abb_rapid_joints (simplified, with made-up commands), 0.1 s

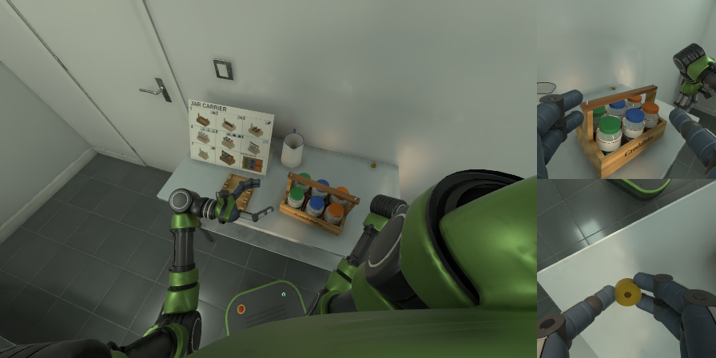R joints 53 -16 128 -43 -108 -103, 178 -473 68, -1 0 -100, 82 57 -1, 15, tips 0 -18 144, 12 15 146, -12 15 146. L joints -12 -1 112 95 -110 25, 397 -87 270, 13 -99 -7, -99 -13 1, 86, tips 0 52 146, 12 -51 147, -12 -51 147. Torso joints 669. Base. Head -17 56. Camera 100 -21 822, 53 -16 -83, -29 -96 0
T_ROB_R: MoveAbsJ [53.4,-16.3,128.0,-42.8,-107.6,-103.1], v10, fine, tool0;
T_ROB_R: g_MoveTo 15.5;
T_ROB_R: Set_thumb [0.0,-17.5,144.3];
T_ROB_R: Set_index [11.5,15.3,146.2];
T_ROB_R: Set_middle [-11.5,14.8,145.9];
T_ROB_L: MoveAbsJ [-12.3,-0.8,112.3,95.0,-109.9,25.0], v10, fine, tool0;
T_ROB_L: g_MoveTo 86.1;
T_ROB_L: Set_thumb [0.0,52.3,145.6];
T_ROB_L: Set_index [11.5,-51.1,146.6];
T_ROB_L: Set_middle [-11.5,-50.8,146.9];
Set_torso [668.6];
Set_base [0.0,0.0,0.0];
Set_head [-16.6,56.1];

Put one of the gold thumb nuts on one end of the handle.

T_ROB_R: MoveAbsJ [46.3,-12.2,134.5,-43.0,-109.5,-119.1], v300, fine, tool0;
T_ROB_R: g_MoveTo 0.9;
T_ROB_R: Set_thumb [0.0,-10.1,141.6];
T_ROB_R: Set_index [11.5,9.3,143.9];
T_ROB_R: Set_middle [-11.5,7.7,143.6];
T_ROB_L: Set_thumb [0.0,52.0,145.9];
T_ROB_L: Set_index [11.5,-51.5,146.6];
T_ROB_L: Set_middle [-11.5,-51.1,146.9];
